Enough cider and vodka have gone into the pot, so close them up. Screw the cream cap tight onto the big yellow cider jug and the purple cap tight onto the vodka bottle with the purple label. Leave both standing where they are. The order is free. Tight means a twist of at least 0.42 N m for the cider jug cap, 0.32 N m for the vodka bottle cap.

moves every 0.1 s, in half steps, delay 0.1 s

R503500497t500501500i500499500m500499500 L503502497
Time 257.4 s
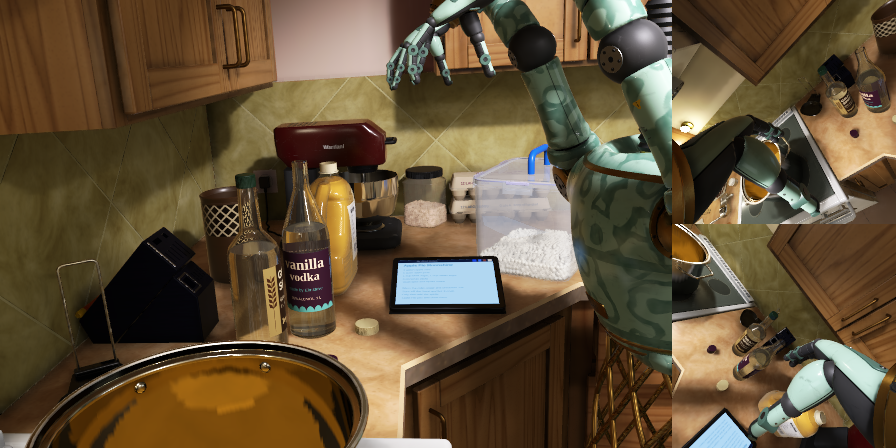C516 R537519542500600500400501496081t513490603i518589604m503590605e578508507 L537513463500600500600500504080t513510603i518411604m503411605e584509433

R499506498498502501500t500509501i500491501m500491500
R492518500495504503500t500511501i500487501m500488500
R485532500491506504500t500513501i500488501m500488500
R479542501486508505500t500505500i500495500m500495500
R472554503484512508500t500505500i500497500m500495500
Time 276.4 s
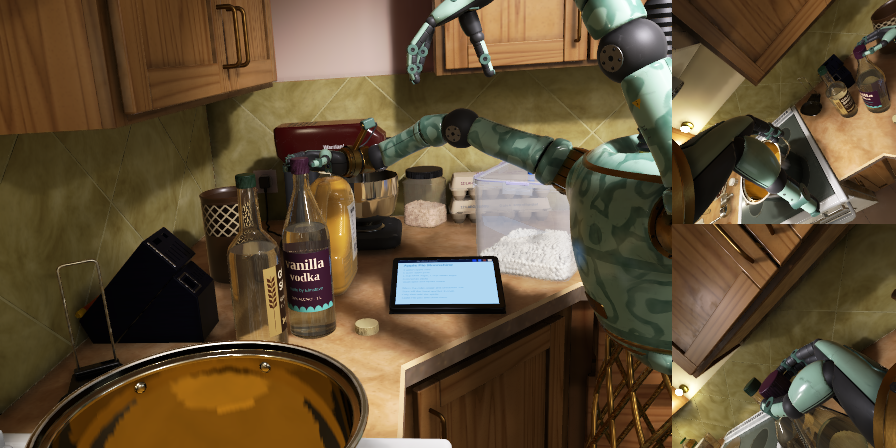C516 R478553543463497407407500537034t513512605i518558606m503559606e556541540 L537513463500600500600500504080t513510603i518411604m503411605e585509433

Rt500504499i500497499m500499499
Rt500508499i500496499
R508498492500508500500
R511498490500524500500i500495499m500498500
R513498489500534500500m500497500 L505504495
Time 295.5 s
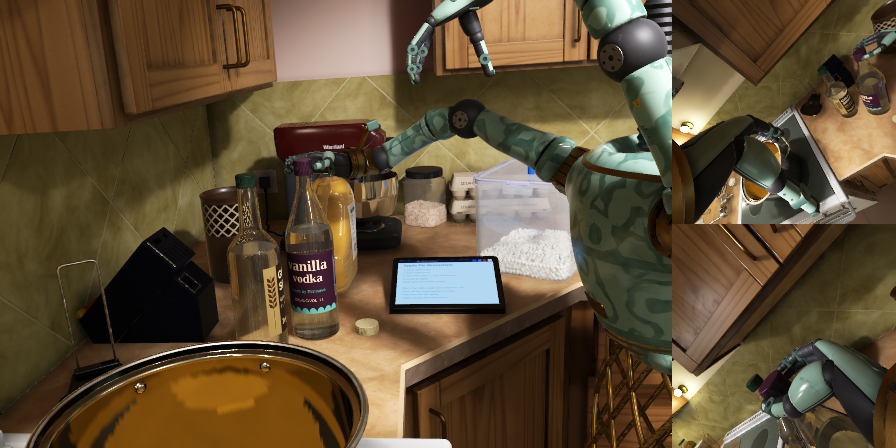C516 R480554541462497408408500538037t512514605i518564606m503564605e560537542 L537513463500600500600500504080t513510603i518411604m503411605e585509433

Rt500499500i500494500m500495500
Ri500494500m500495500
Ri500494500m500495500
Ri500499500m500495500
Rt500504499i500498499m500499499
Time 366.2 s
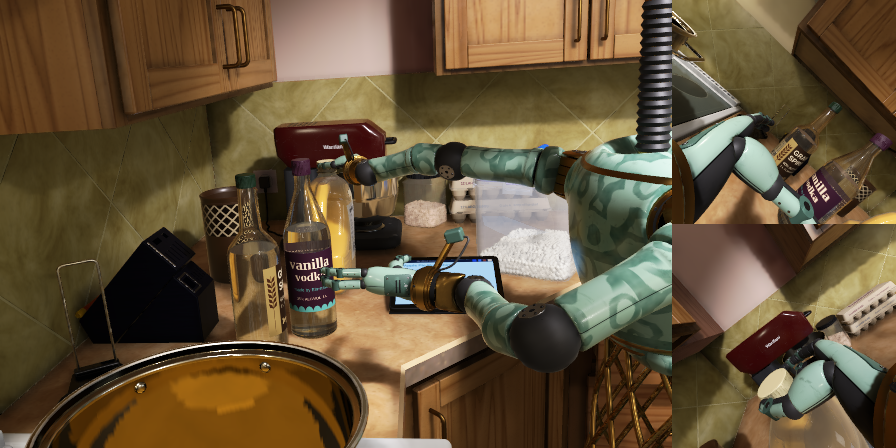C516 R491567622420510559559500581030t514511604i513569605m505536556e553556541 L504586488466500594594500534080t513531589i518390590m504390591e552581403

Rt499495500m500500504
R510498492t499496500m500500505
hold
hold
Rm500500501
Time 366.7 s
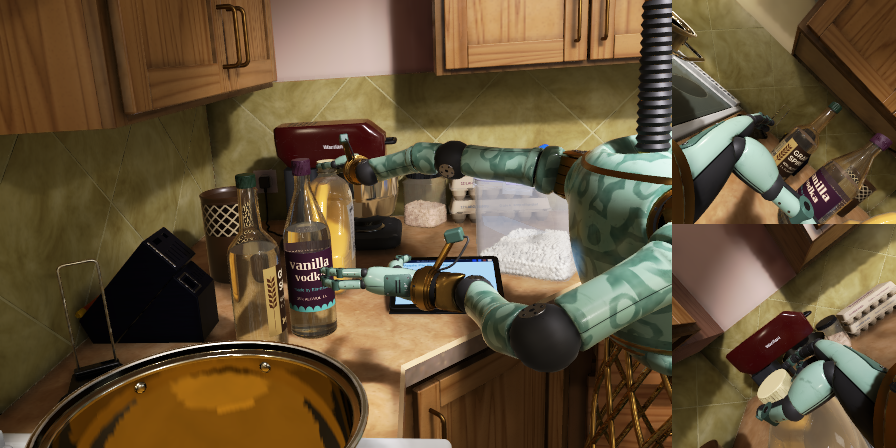C516 R491567622420510559559500581038t513505605i513574605m505536562e553555541 L504586488466500594594500534080t513531589i518390590m504390591e552581403

hold
R513498491502488500500
R516496492501474502500e496466484
R520494495500470502500
R519498499498472500500
R516502500498472500500
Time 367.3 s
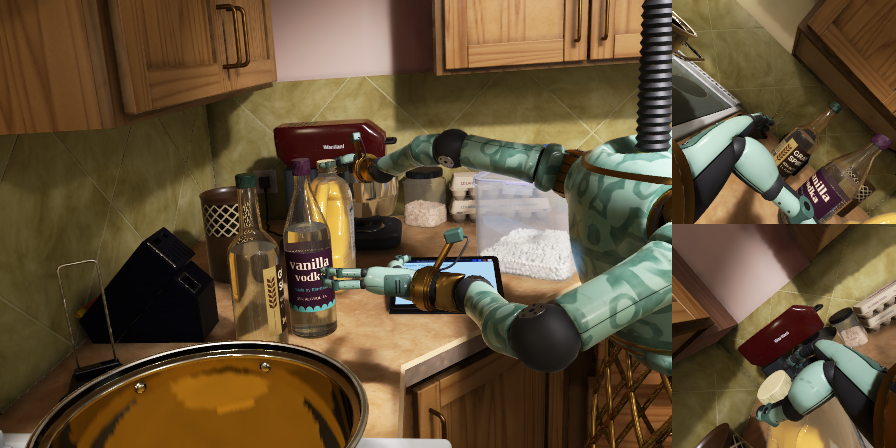C516 R492566621411510544544499590038t513504605i513574605m505536562e552550538 L504586488466500594594500534080t513531589i518390590m504390591e552581403

R512502501498468500500
R506498501500464500500
R502496500502466500500
R499496498502470500500
R497496497502474499500
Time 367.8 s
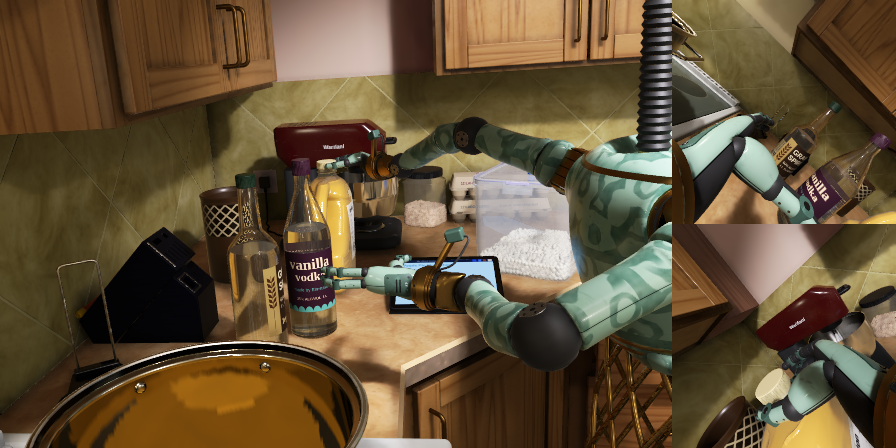C516 R492567622401510513513501599038t513504605i513574605m505536562e566548553 L505586489466500594594500534080t513531589i518390590m504390591e552581403

R503498497502484499500
R507498496
R507498489
hold
R507498489500498500500
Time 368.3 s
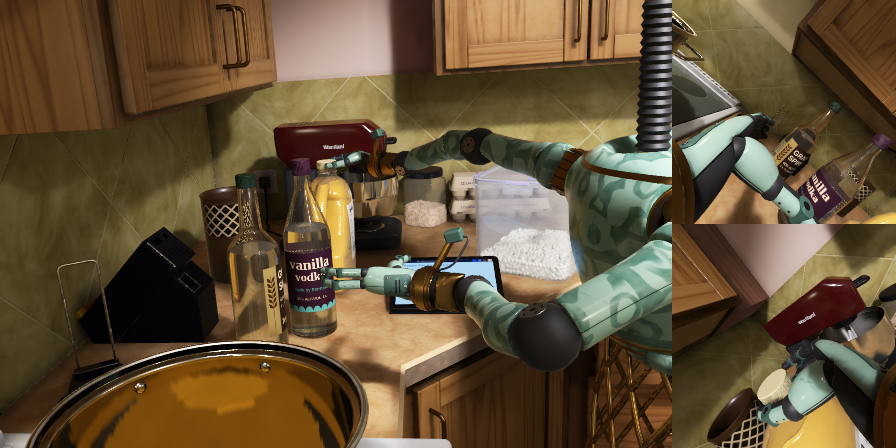C516 R491567623401510506506500600038t513504605i513574605m505536562e568552556 L504586488466500594594500534080t513531589i518390590m504390591e552581403

hold
hold
R507498489
hold
Rt500505500i500495500
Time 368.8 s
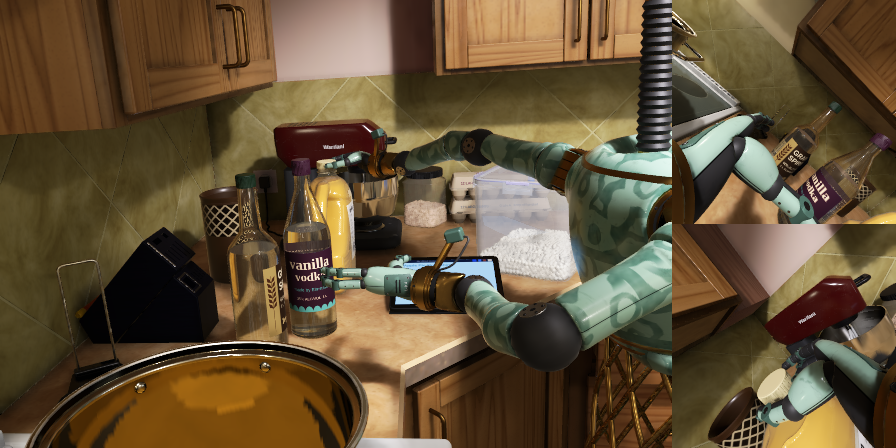C516 R491567623401510505505500600038t513504605i513574605m505536562e568553556 L504586488466500594594500534080t513531589i518390590m504390591e552581403

hold
Ri500495500
Rt500504500i500495500
Rt500504500i500495500
Rt500504500i500498500
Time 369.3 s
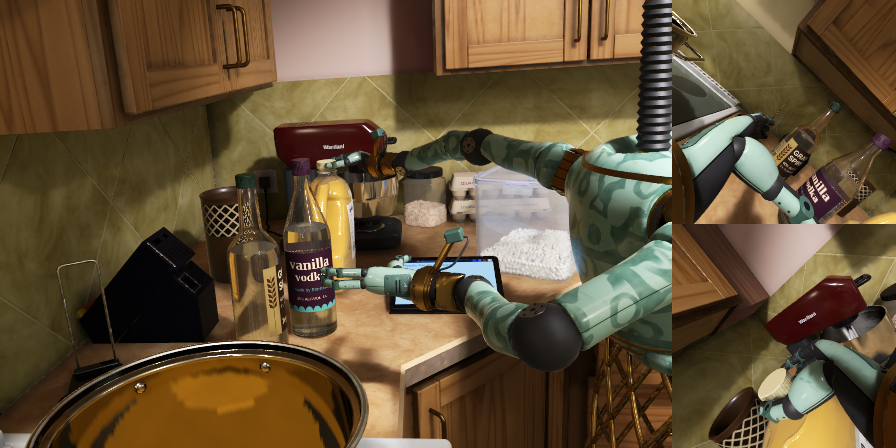C516 R491567623401510505505500600029t513510605i513567605m505536562e568553556 L504586488466500594594500534080t513531589i518390590m504390591e552581403

Rt500504500i500501500
Rt500501500i500498500
Rt501517497i501482497m500500499
Rt502531491i503467490m500500497
R506500491500504500500t504538486i505461484
R504504491500514500500m500500497
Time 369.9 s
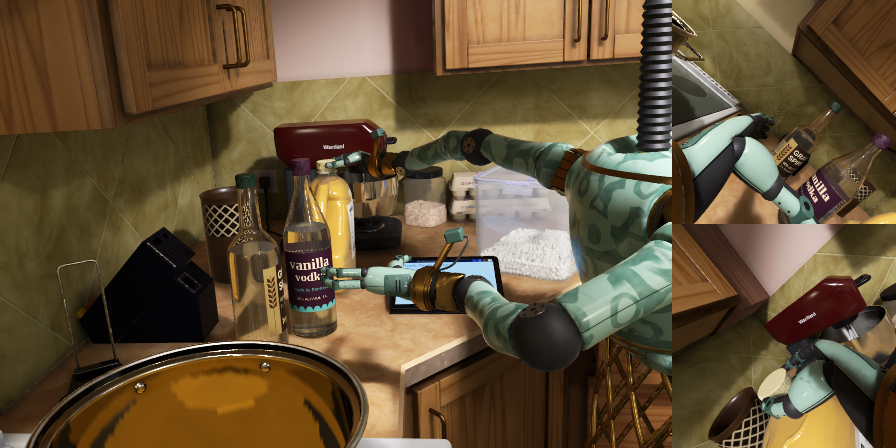C516 R491567623401510506506500600024t512514604i511565605m505536560e568552555 L505586488466500594594500534080t513531589i518390590m504390591e552581403

R504512493500522500500t504540484i507461483m500500497
R501516494500526498500
R500518498499526498500m500500497
R500518500499522498500
R502516500499520498500
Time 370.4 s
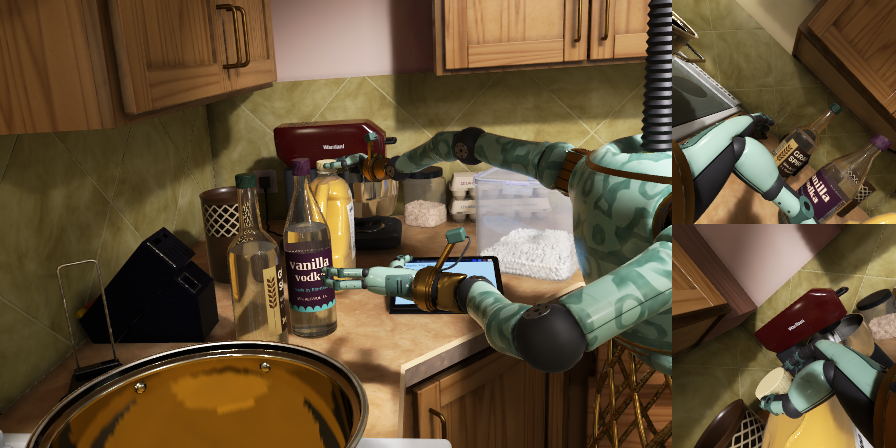C516 R491568623404509526526499597023t516514605i514564605m505536556e559553548 L505586488466500594594500534080t513531589i518390590m504390591e552581403

R501514502498520500500t500539484m500500498
R501512502498520500500
R503512503498518500500e477522476
R501514502496514499500m500501499e484520482
R501514502496508499500e492512490
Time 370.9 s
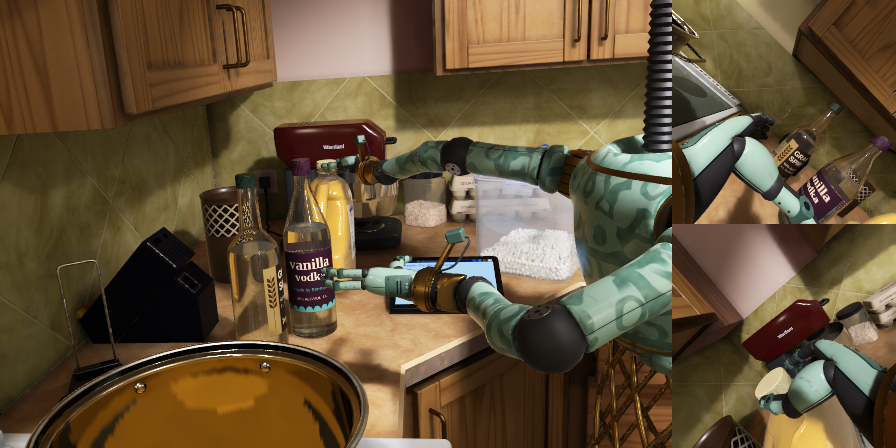C516 R491568622410509542542499591023t516514605i514564605m505536554e553556542 L505586487466500594594500534080t513531589i518390590m504390591e552581404

hold
hold
R503512505
R503510503t499527492i502473492
R506498500t499507499i500493499
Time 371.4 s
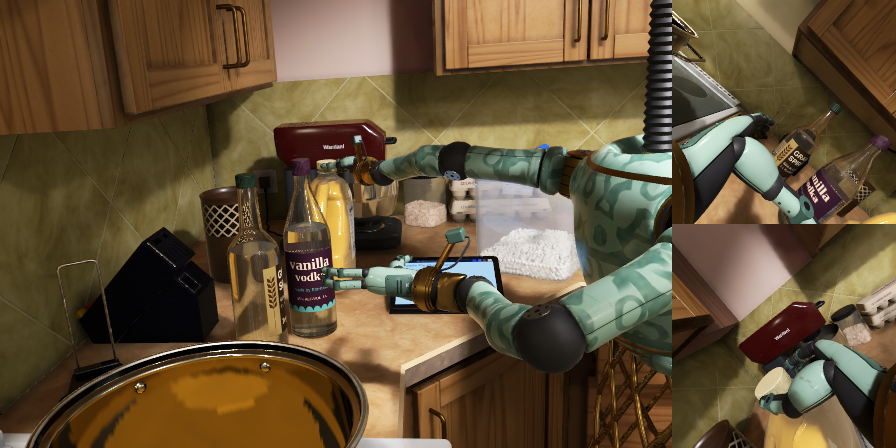C516 R491568622411509544544499590024t516514605i514564605m505537553e553556541 L505586488466500594594500534080t513531589i518390590m504390591e552581404

R509490498t500499500i500501500
R509490496t500498500i499502500
R514490495502498500500t501498500i500504500
R516490494502492500500t501496499i500506500m500500501
R520494495500484500500t500490499i499510500m500499505e512480509
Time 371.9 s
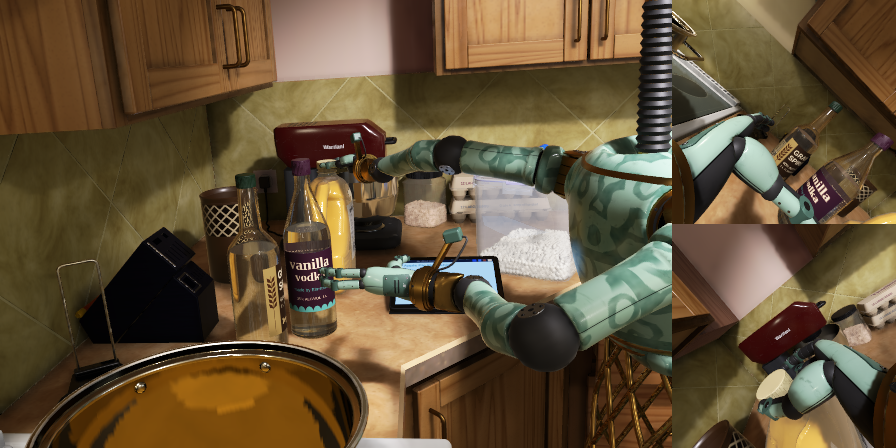C516 R491567623410511543543499590029t514510605i514566605m505537553e552553539 L504586489465500594594500535080t513531589i518390590m504390591e552581403

R520498495498480500500t499491499i499506500m500499506
R514500495500474500500t498496500i499503500m500499506
R507500498500468500500t498501501i499500500m500500505
R500500500500466500500t499503501
R494500499500468500500
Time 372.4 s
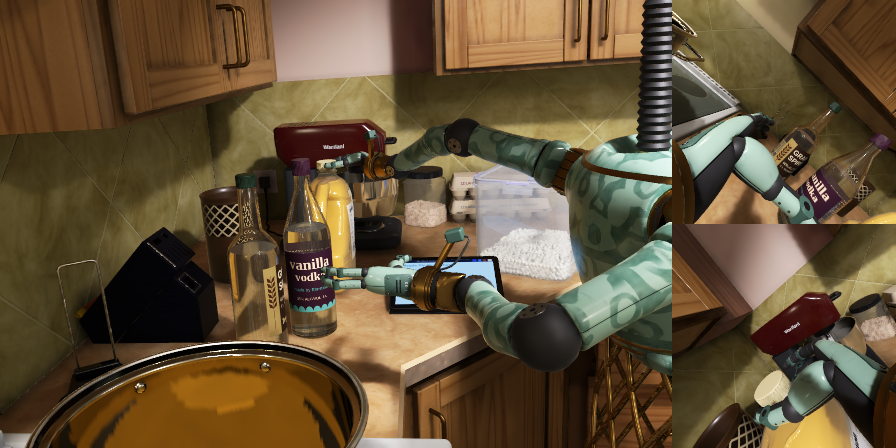C516 R493567622403510523523500597041t514502604i513574605m505536560e560546547 L505586488466500594594500534080t513531589i518390590m504390591e552581403

R500496500502476500500
R508496500502488499500
hold
hold
hold
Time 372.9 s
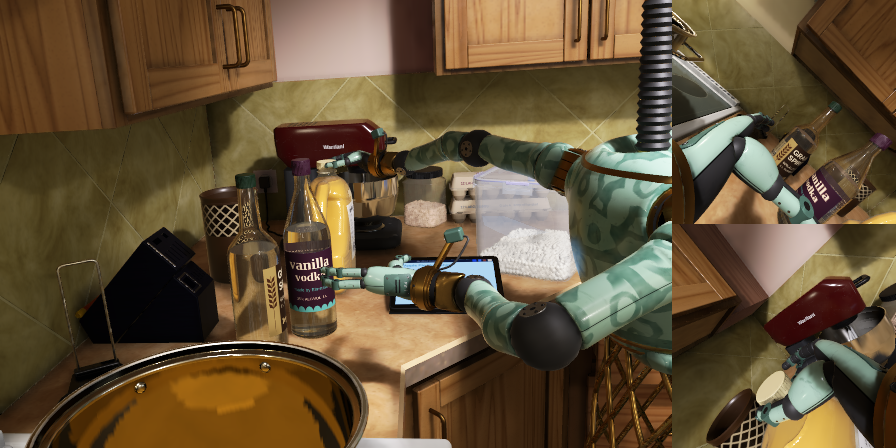C516 R491567624401510506506500600038t513504605i513574605m505536562e567553555 L504586488466500594594500534080t513531589i518390590m504390591e552581402

hold
hold
R504500491
R502498490
R503498488
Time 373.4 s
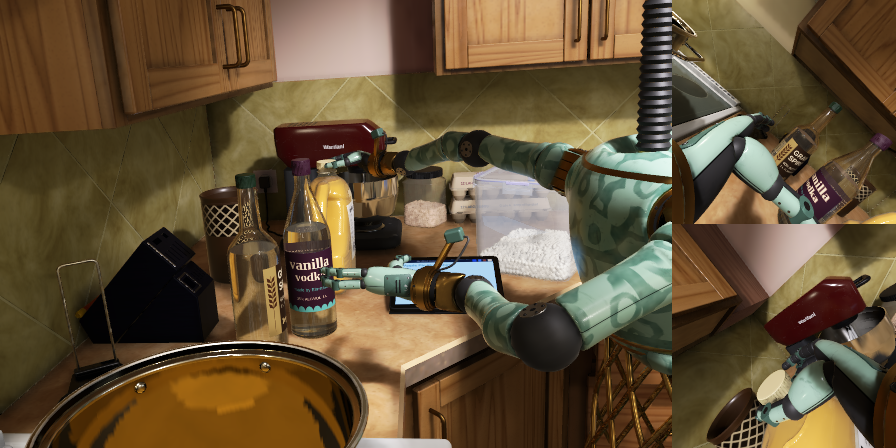C516 R491567624401511506506500600038t513504605i513574605m505536562e567554555 L504586488466500594594500534080t513531589i518390590m504390591e552581403

hold
hold
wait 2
Rt500502500i500496500
Rt500503500
Ri500496500
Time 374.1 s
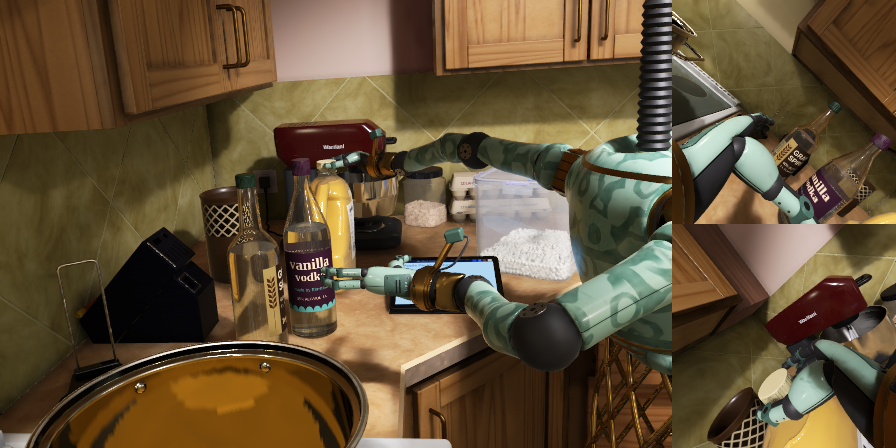C516 R490567624401511506506500600036t513505605i513571605m505536562e566554555 L504586488466500594594500534080t513531589i518390590m504390591e552581403

Rt500503500i500495500
Rt500503500i500495500
Ri500495500
Rt500503500i500495500
Rt500504500i499500500
Ri500501500
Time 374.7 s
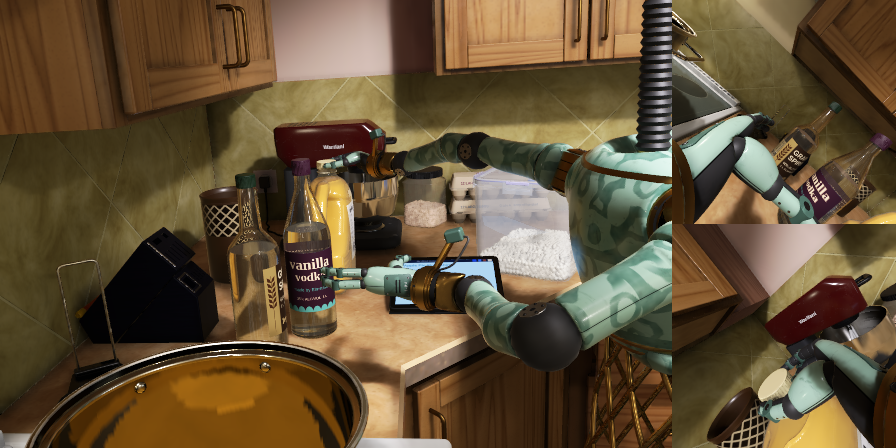C516 R490567624401511506506500600029t513509605i513566606m505536562e566554555 L504586489466500594594500534080t513531589i518390590m504390591e552581403

Rt500507499i501491499
Rt501522496i503475494m500500498
Rt503535490i505463486m500500497
Rt503538487i505461483
R505502489500510500500t504540485i506461482m500500497
